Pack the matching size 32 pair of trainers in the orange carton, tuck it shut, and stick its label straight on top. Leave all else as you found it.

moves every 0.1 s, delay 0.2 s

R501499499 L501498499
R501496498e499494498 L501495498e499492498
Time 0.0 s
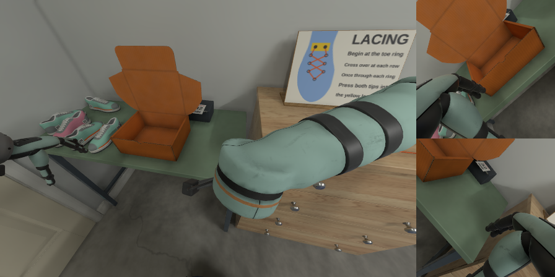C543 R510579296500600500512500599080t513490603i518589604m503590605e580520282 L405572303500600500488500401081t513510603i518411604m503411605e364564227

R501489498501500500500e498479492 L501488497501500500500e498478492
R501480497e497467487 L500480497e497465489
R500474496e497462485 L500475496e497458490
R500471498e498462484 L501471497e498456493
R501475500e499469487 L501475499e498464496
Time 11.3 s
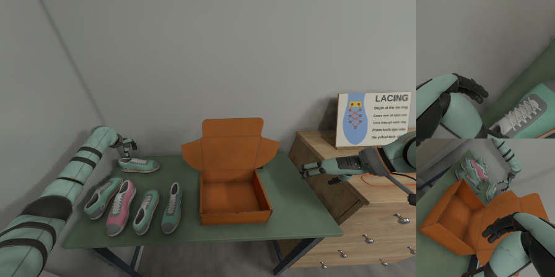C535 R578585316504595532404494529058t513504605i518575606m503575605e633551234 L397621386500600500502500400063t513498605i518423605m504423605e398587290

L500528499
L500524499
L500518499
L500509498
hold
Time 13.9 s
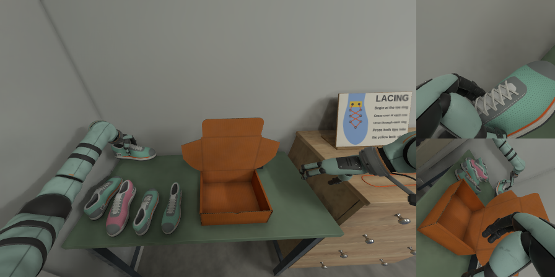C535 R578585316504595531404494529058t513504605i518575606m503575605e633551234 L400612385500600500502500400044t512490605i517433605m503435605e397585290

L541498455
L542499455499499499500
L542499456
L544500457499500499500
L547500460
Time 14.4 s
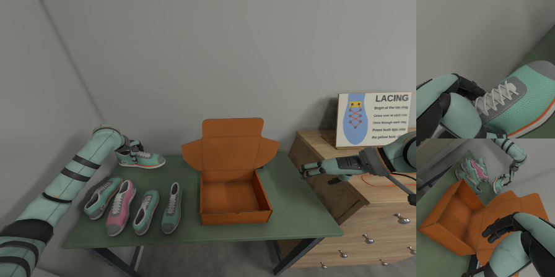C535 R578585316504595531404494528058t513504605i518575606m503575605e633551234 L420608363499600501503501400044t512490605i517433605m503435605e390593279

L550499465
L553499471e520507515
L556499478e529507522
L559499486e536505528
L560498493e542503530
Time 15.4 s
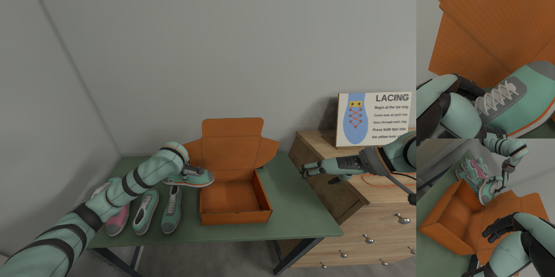C535 R578585316504595531404494529058t513504605i518575606m503575605e633551234 L479609342499600500504500400044t512490605i517433605m503435605e417598294

L555498507
L549498507
L539498505
L525498503
L514498502
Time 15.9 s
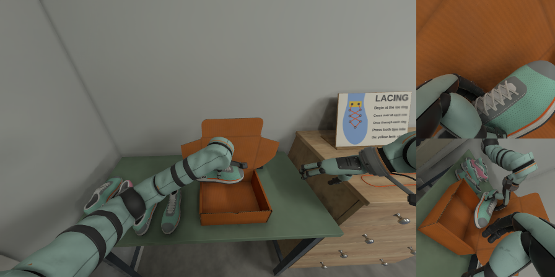C535 R578585316504595531404494529058t513504605i518575606m503575605e633551234 L509609347499600499504499400044t512490605i517433605m503435605e444593302

L509498501
L505498500m501513497
L501498499500500500500
hold
L499498499
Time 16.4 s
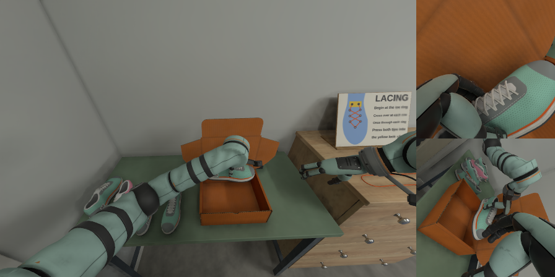C535 R578585316504595531404494529058t513504605i518575606m503575605e633551234 L519609348500600500504500400044t512490605i517433605m503435605e452590303

hold
L498503499
L496511498
L495520498
L496526498
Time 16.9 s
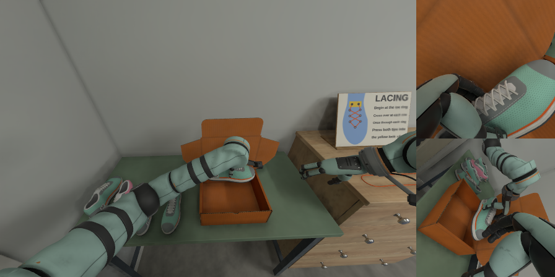C535 R578585316503595531404494529058t513504605i518575606m503575605e633551234 L519610348500600500504500400044t512490605i517433605m503435605e452590303

L497529498
L498529499
L499528499e495505497
L499526498
L499521499
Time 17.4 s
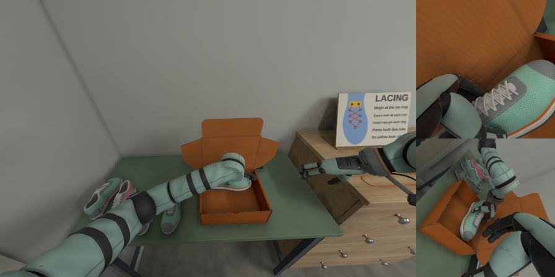C535 R578585316504595531404494529058t513504605i518575606m503575605e633551234 L518626348499600499504499400044t512490605i517433605m503435605e449596300

L499515499
L499512499
L499511499
L499507499
hold
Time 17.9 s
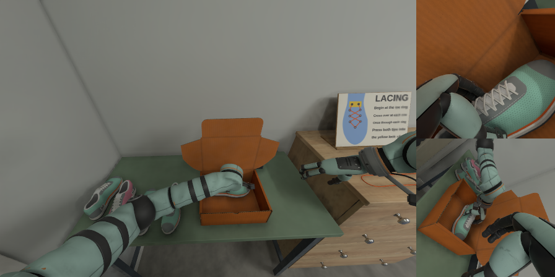C535 R578585316504595531404494529058t513504605i518575606m503575605e633551234 L518637348499600499504500400044t512490605i517433605m503435605e448598298

L499499499
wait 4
L498498499
hold
hold
hold
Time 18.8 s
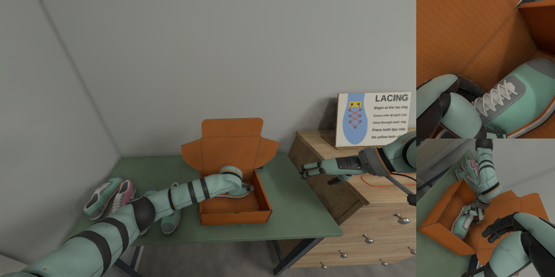C535 R578585316503595531404494529058t513504605i518575606m503575605e633551234 L517639348500600500504500400044t512490605i517433605m503435605e448599298

Lt501479497i500514498m500506499
Lt500501500i500501500m500501500
Li500499500m500499500
Lt500501500i500498500m500498500
Lt500501500i500498500m500497500
Lt500501500i500497500m500497500
L499499500t501505499i500494500m500494500
Lt501503500i500496500
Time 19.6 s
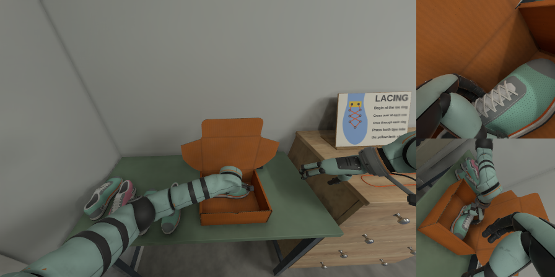C535 R578585316504595532404494529058t513504605i518575606m503575605e633551234 L517639348500600500504500400050t512494605i517430605m503432605e448599298

L499493499t501501500i501499500
L499484499t500498500m501499500
L499472499
L499460499e502488508
L492452499501498500500t500499500e498488509
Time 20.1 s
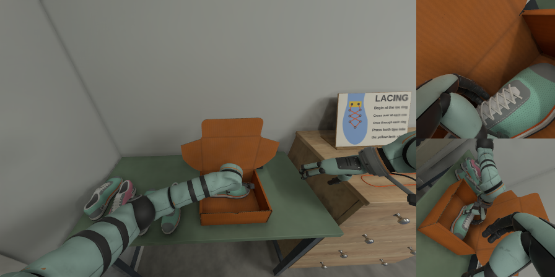C535 R578585316503595531404494529058t513504605i518575606m503575605e633551234 L517635348500600500504500400056t513496604i518427605m503428605e448599298

L479450498501494499500e493493506
L464462497502489498500
L449481497503485497500
L440496497503482497500
L437502497503480498500e466520483
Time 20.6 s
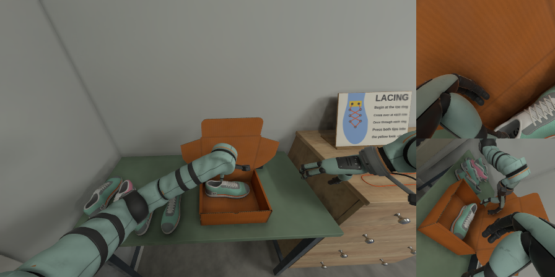C535 R578585316503595531404494528058t513504605i518575606m503575605e632551234 L506613347503600503515502401055t513494604i518427605m504428605e444596300

L438503497503480498500e467518481
L438504496503480497500e469518478
L438504496503480497500e469516477
L437504496503480498500e470513477
L437504497503480498500e470509477
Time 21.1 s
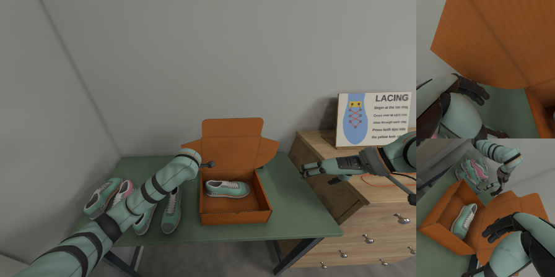C535 R578585316503595531404494528058t513504605i518575606m503575605e633551234 L474614346508599511550506413055t513494604i518427605m504428605e426606290

L437504497504480497500e469506477
L438504496504480497500e469503477
L438504496503480498500e470500478
L438504497503480498500e470496478
L438504496504480497500e471495478
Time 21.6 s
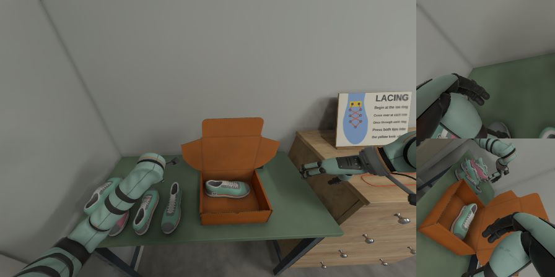C535 R578584316503595532404494528058t513504605i518575606m503575605e633551234 L440616345508598520578507437055t513494604i518427605m504428605e409611277

L438503496504480497500e473493479
L439503496503480497500e476492480
L439503497503481497500
L440503497504481497500
L445503496504482498500
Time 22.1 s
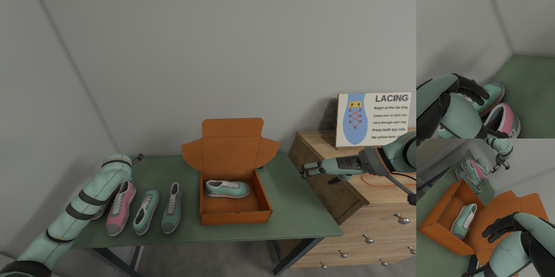C535 R578585316504595532404494528058t513504605i518575606m503575605e633552234 L407618343505596529595504470055t513494604i518427605m504428605e393608265

L453502497503485498500e487492491
L465501498502489499500e490492495
L480500498501493500500e495496497
L489499498501496500500
L492499498501497500500
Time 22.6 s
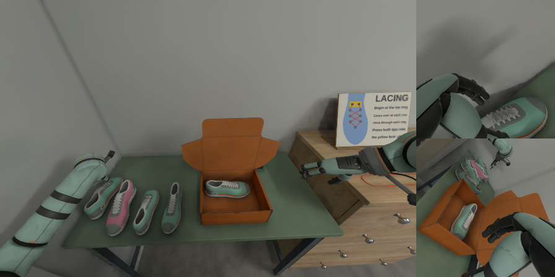C535 R578585316504595531404494529058t513504605i518575606m503575605e633552234 L382620342501594535600500497055t513494604i518427605m504428605e386603258

L492499499501497500500
L492499499501497500500
L493499499
hold
hold
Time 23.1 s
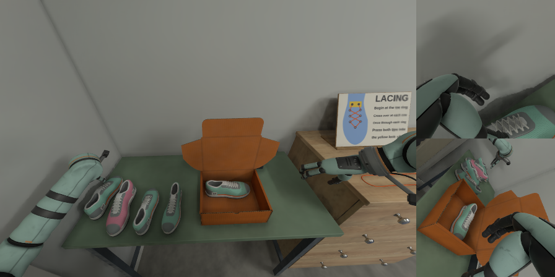C535 R578585316504595531404494529058t513504605i518575606m503575605e633551234 L377620342499593536600500503055t513494604i518427605m504428605e385603258

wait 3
L501499499
hold
L501498499
hold
hold
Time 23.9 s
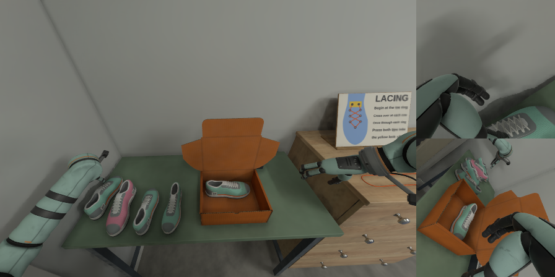C535 R578585316504595531404494529058t513504605i518575606m503575605e633551234 L377620342499593536600500503055t513494604i518427605m504428605e384603257

L500507498t500502500i500498500m500497500
L500516497501499499500t500504500i500496500m500495500
L500522497
L500524498
L500525499
L500524499e499501496
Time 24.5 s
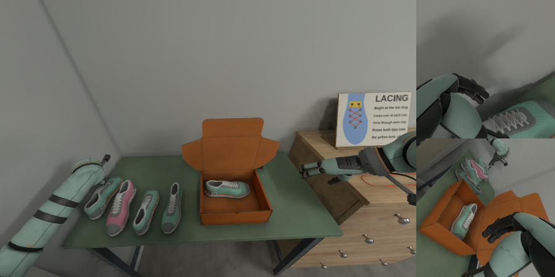C535 R578585316504595531404494529058t513504605i518575606m503575605e633551234 L377627342499593537600499504061t512497604i518424605m504423605e385604255

L500519499
L499513499
L500507499
hold
hold
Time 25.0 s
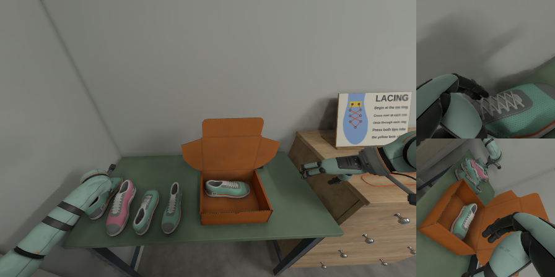C535 R578584316504595531404494529058t513504605i518575606m503575605e633551234 L377639342499593537600499504063t512498604i518423605m504423605e385605253

hold
Lt500493500i500505500m500505500
Lt500488500i500511500m500511500
Lt500487500i500512500m500512500
Lt500497500i500511500m500512500
Lt501494500i500503500m500501500
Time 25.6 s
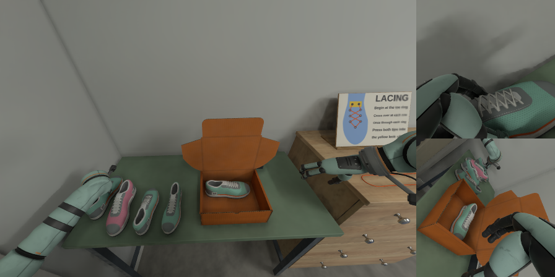C535 R578584316504595531404494529058t513504605i518575606m503575605e633551234 L377640342499593537600499504050t512492604i518430606m504430606e385605253

Lt502478497i499512498m500505498
Lt503463491i499519496m500508497
Lt503460488i499523494m500511496
R500498502500497499500 L499494499501500501500t504460488i499525494m500514497
R501496507500493498500 L499485498i499526494
R504494515500487497500 L499473499501500501500
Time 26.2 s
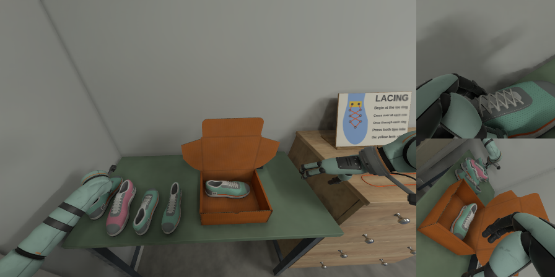C535 R578585316504595531404494529058t513504605i518575606m503575605e633551234 L377640342499593537600499504046t512490604i518431605m504432605e385605253

R506493523499481496500 L500463499e498494506
R506492527499477495500 L501457499e498493509
R505492527500477494500 L501455499e500495512
R504493521500482495500 L508457498500502500500e503498514
R503494513500488497500 L520461497500506500500e507501514
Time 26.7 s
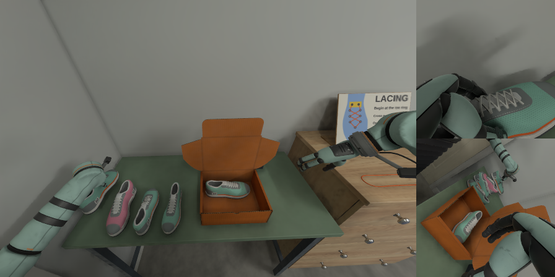C535 R580582326500595531400500500058t513504605i518575606m503575605e629558250 L377625341498592538600501504046t512490605i517431605m503432605e384603255

R502496506501494498500 L535472495500511500500e511506511
R501497501501498499500 L550485493500516500500e513510508
L559494492499519500500e515512507
L561498493499520500500e516511508
R501499499 L562499494500520499500e517510509
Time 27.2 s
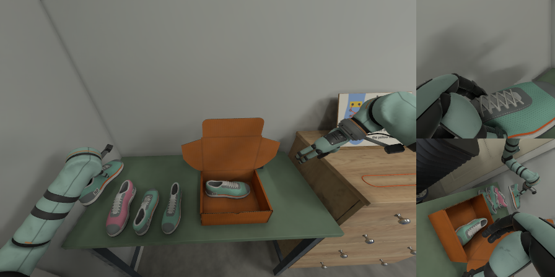C535 R581580333498595531402505480058t513504605i518575606m503575605e624557261 L391609340504592538599501488046t512490605i517432605m503433605e388605260

L562500493500520499500e518510511
L561500493499520499500e519509513
L561499493499519499500t503461487e521507515
L562498492500520499500e522506517
L562499492500520500500e522504518
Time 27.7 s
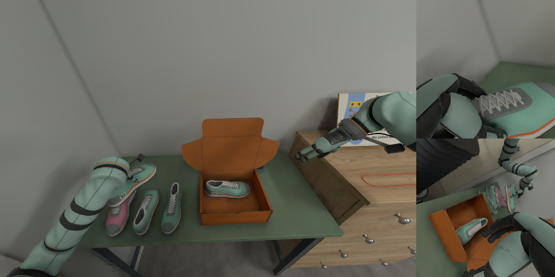C535 R582580333498595531402505480058t513504605i518575606m503575605e624557261 L425609337517593534588501453046t512490605i517432605m503433605e397611265

L561499493500520500500
L562498493500520499500
L562499493499520499500
L561499492499520499500e523494522
L562498492500520499500e522491523
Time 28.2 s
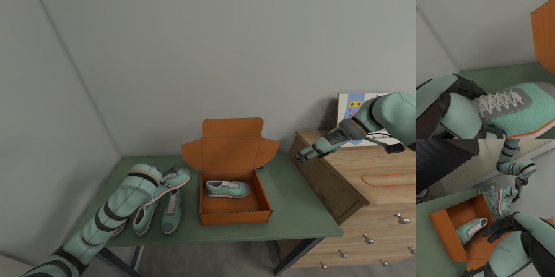C535 R581580333498595531402505480058t513504605i518575606m503575605e623557261 L458609333527593526566502425046t512490605i517431605m503432606e410614274

L561498493500520499500e524491523
L561498493500520499500e526490522
L561498492499520499500e527489521
L556498493499519499500
L548498494500516499500
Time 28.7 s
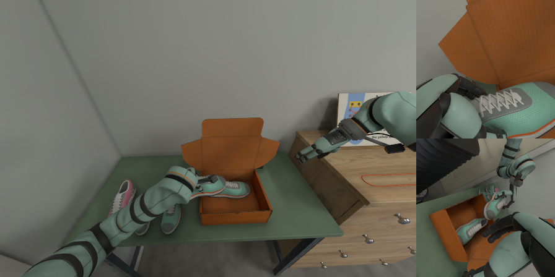C535 R581580333498595531402505480058t513504605i518575606m503575605e623557261 L492609330533593514534502406046t512490605i517431605m503432606e425610286

L535498494500512498500
L520498496500508498500
L511498497500505499500
L508498498500503499500
L508498498500503499500
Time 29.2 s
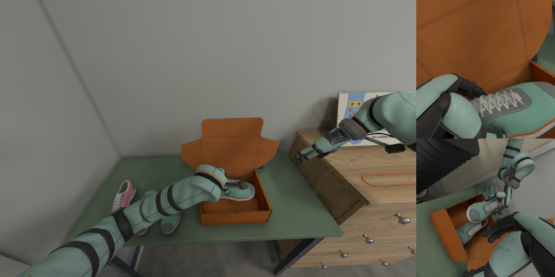C535 R581580333498595531402505480058t513504605i518575606m503575605e623557260 L514609328536593504509501400046t512490605i517431605m503432606e435605293

L508498498500503500500
L506498498
hold
hold
hold
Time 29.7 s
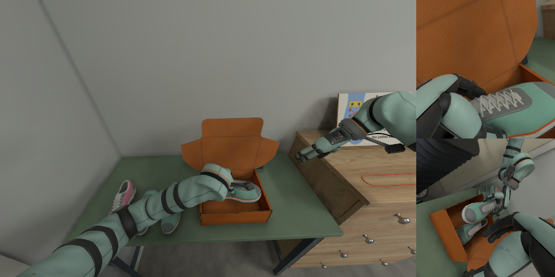C535 R581580333498595531402505480058t513504605i518575606m503575605e623557260 L519609327537593502504500400046t512490605i517431605m503432606e439604294

hold
hold
R498498499 L498498499
hold
L498498499
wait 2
L500507499500502500500
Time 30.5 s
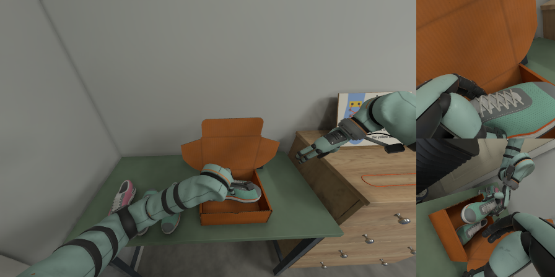C535 R581580333498595531402505480058t513504605i518575606m503575605e623557261 L519609327537593502504500400046t512490605i517431605m503432606e438604294

L501517499
L500524499500502499500e490504496
L499527499e489504495
L499528499e491506494
L499528499e493506493
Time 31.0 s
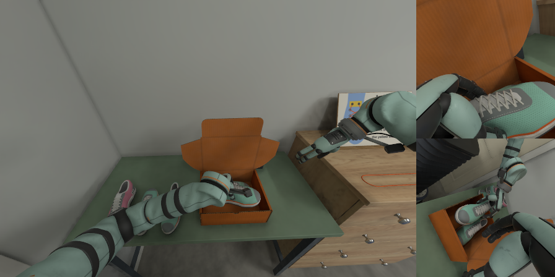C535 R581580333498595531402505480058t513504605i518575606m503575605e623557261 L520618327537593501502500400046t512490605i517431605m503432606e436606292

R499498499 L499526499e494506494
L498523499e495505495
L498518499e497503496
L499513499
L499510499
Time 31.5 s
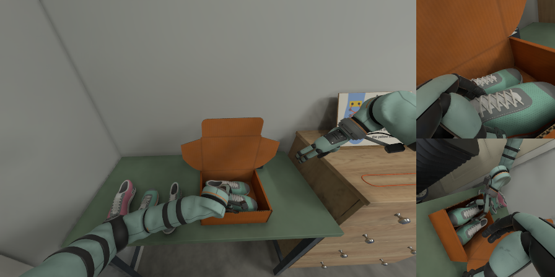C535 R581580333498595531402505480058t513504605i518575606m503575605e623557261 L520633327537593501501500400046t512490605i517431605m503432606e432609289

L499509499
L499505499
hold
hold
L499499499t501479496i500513498m500507498
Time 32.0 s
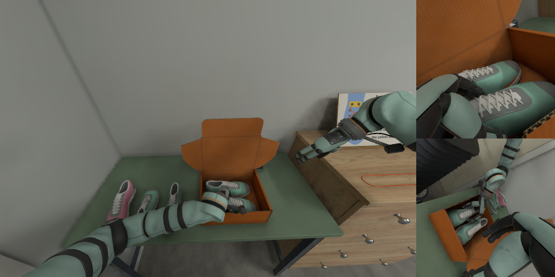C535 R581580333498595531402505480058t513504605i518575606m503575605e623557261 L520639327537593501501500400046t512490605i517431605m503432606e431611287

Lt500501500i500501500m500501500
Li500499500m500499500
Lt500501500i500499500m500499500
Lt500501500i500498500m500498500
Lt500502500i500498500m500497500
Lt501509499i500492500m500492500
Lt501505500m500494500
Lt501502500i501496500m501498500
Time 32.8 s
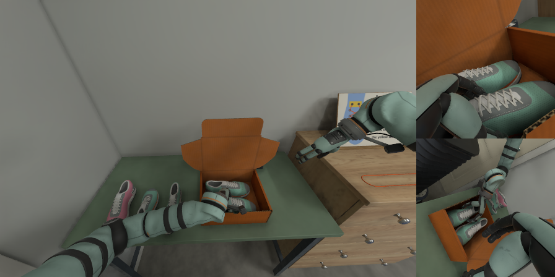C535 R581580333498595531402505480058t513504605i518575606m503575605e623557261 L520639327537593501501500400053t512494604i517427605m503428606e431611287

Li501502500
Lt500498500i500504500
Li500503500
R496498501500498499500 L499493499
R491498505501495497500 L499484499
R485499511502490495500 L499471499
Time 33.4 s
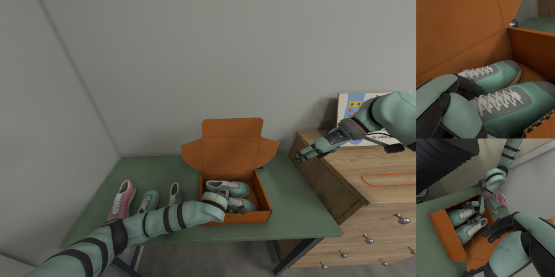C535 R581580333498595531402505479058t513504605i518575606m503575605e623557261 L520639327537593501502500400059t512497604i518425605m504425606e431611287

R477498518504484494500 L499457500e507490512
R471498523505480492500 L496450502502505502500e504482518
R468498526505477491500 L491449504504514505500e495474522
R469498525505478491500 L488455506506521507500
R472498521504481492500 L485466508507525508500
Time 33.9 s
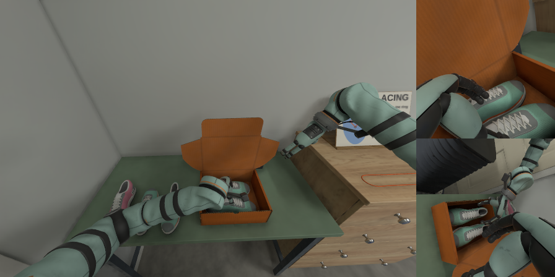C535 R570580343499593536413517454058t513504605i518575606m503575605e614557273 L519619328535594501495502400059t512497604i518425605m504425606e433606292

R479497515503486494500 L485475508507526508500
R487497508503492496500 L485480509507527508500
R494498503502496498500 L485483508507527508500
R498499500501498499500 L485485508507526508500
L485486509508526508500
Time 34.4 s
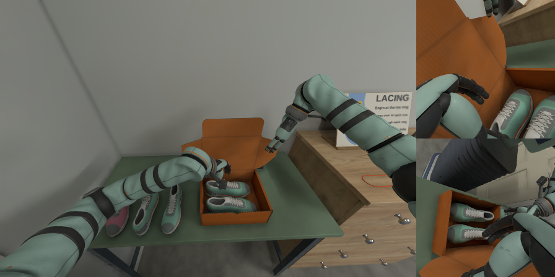C535 R560580352499591541431529434058t513504605i518575606m503575605e598553287 L511604332520598500449510415059t512497604i518425605m504425606e423592300

R500498499 L485486508508527508500
L485485508507527508500
L485486508507526508500e495488503
L485486508507526508500e498490503
L485486508508527509500
